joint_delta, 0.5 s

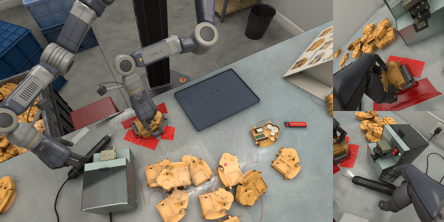R joints 49 68 -36 38 68 -93 -47, 562 -435 82, -23 20 -95, 85 51 -10, 60, tips 15 10 124, 23 84 125, 6 85 125, -10 40 66, -21 39 60. L joints -27 69 -71 54 24 -92 88, 500 -185 42, 0 2 -100, -98 -22 0, 25, tips 17 -19 107, 16 -74 108, 6 -45 63, -10 -43 56, -22 -41 51. Torso joints 489. Base. Camera 883 -178 738, -50 11 -86, 28 96 -4

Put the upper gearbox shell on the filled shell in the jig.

R500500500500500500500501t500500500i501501500m500500500r500500500l500500500 L499494499498496505503485t500493498i501506498m500500500r500501500l500500500 B500500500
